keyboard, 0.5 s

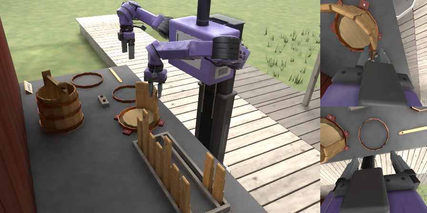R -162 542 1416, 0 100 0, -43 0 90, 94. L -13 630 1131, 0 100 0, 97 0 -22, 30. Base. Camera 1595, 1 52 85, 100 -1 0

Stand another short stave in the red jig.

L> a7 r42 s24 q5
